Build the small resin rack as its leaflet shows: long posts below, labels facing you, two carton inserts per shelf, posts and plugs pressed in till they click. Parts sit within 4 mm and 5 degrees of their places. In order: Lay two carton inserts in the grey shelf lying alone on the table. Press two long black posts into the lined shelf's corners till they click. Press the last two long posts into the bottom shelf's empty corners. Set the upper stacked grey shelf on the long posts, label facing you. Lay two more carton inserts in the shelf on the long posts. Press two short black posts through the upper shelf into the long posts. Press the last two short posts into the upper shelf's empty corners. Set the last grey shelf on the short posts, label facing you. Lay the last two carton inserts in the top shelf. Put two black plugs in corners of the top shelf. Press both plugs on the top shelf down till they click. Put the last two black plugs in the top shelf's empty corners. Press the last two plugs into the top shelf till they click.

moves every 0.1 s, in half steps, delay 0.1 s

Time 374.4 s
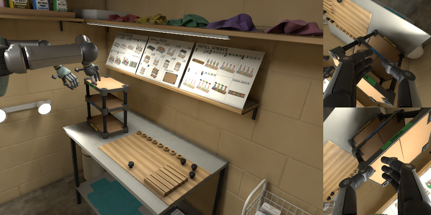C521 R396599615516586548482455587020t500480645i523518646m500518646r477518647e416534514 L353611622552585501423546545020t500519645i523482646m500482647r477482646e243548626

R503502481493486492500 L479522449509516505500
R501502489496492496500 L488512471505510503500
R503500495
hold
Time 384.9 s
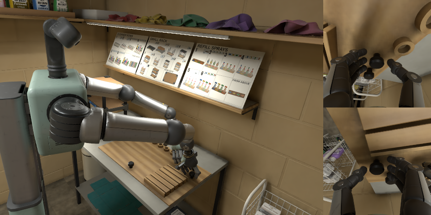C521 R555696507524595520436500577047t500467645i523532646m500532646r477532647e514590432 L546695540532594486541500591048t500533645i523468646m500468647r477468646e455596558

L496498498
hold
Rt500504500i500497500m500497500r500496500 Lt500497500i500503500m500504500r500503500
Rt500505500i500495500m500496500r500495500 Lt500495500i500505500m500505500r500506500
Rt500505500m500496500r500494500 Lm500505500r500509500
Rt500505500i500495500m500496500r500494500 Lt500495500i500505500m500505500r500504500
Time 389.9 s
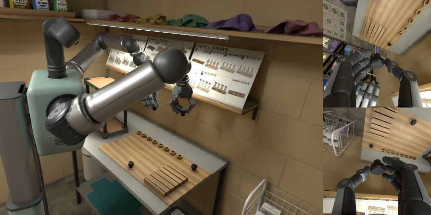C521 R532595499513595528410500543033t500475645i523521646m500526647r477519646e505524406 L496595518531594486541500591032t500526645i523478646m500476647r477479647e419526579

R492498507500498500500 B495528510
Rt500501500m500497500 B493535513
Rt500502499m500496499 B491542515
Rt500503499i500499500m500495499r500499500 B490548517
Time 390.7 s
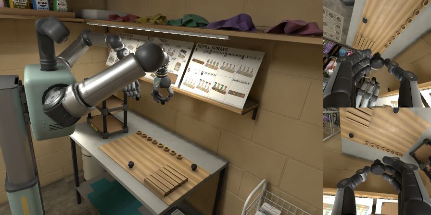C521 R506595538510595529406499534033t500476645i523521646m500526647r477519646e488524444 L468595554533594489533499594032t500526645i523478646m500476647r477479647e386526608

Rt500503499 B485567525
Rt500502500 B485568525
Rr500501500 B486568525
Ri500501500m500497500 B486566524
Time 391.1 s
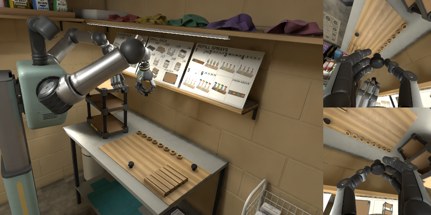C521 R481595571508595530404500527033t500476645i523521646m500526647r477519646e470524475 L442595584533594491526500597032t500526645i523478646m500476647r477479647e356526631

B486563523
B487561522
Rt500501499 B488558521
Rm500497499 B489552519
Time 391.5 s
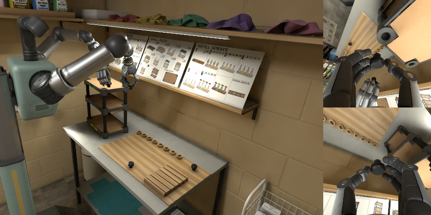C521 R455595600506595530402500520033t500475645i523522646m500527647r477520646e450524504 L414595611534594494519500598032t500526645i523478646m500476647r477479647e326526651

R503498495 B490547517
Rt500502500m500496499 B492541515
Rt500504499i500499500m500495499r500499500 B493534513
Rt500506499i500498500r500498500 B495527510
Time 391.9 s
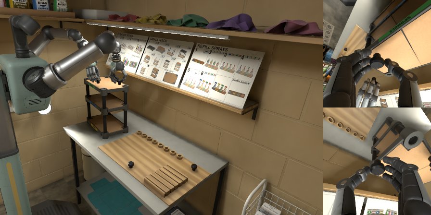C521 R433595621504595530401500515033t500475645i523522646m500526647r477520646e435524524 L393595629535594495514500599032t500526645i523478646m500476647r477479647e303526665

B496519506
Rt500505499r500499500 B498511504
Rt500502500i500501500m500496499r500501500
Rt500501500m500496499
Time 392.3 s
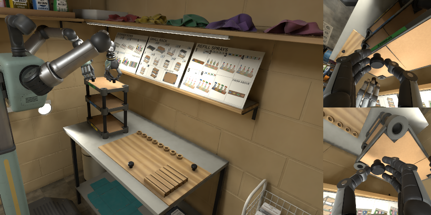C521 R424595629504595530401500512032t500476645i523520646m500527647r477518646e428524532 L383595636535594496512500599032t500526645i523478646m500476647r477479647e293526670

Rm500497499
Ri500501500r500501500
hold
Rt500501499i500501500
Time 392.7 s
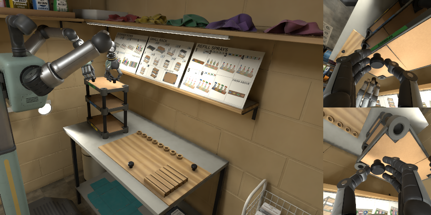C521 R425595629503595530401500512033t500476645i523522646m500527647r477519646e428524532 L385595636534594496512500599032t500526645i523478646m500476647r477479647e292526670

hold
hold
Rt500502500m500496500
Rt500505499i500498500m500495499r500499500
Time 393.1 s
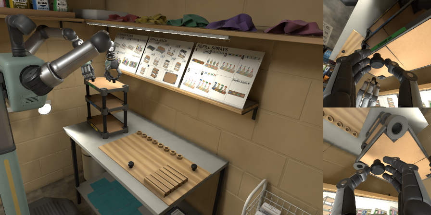C521 R425595629504595530401500512034t500475645i523522646m500526647r477520646e428524532 L384595636534594496512500599032t500526645i523478646m500476647r477479647e292526670

R501498498t500506499m500494499r500498500 L501498507
R508500502m500495499 L504498531
R518502505t500504499m500496499r500499500 L509500558
R526502506500502500500t500502499r500501500 L517502582
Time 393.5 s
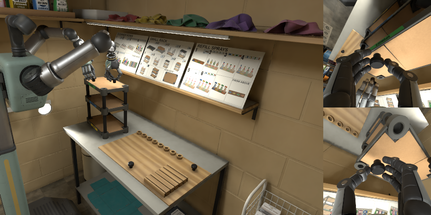C521 R426595629504595530401500512032t500476645i523521646m500526647r477518646e428525533 L385595639534594496512500599032t500526645i523478646m500476647r477479647e292527671

R530502506t500501500i500501500m500496499 L519502595
R529502508500502500500 L518500597
R529502508m500497499r500501500 L518498598e506504501
R527502509i500501500 L513498598
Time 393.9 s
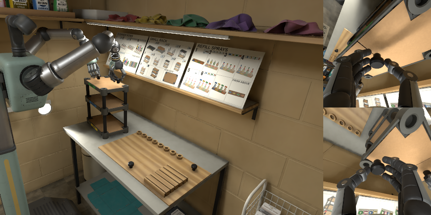C521 R432595631504595530401500514033t500476645i523521646m500526647r477519646e428526534 L389595659534594496512500599032t500526645i523478646m500476647r477479647e291530673

R526500511 L513498598503502499500
R524500514501500503500t500501500 L513500598
R524502514 L511500598
R524502514498500504500 L510500599504498502500
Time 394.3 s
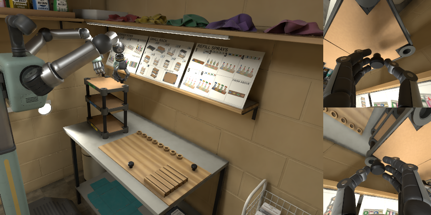C521 R438596634503595530401499514033t500475645i523522646m500526647r477520646e428527538 L393595681534594495513500599032t500526645i523478646m500476647r477479647e294531673

R520500514m500498500 L509498585
R513500509501500503500 L504498563
R507500504 L502498537
Rr500501500 L501496512
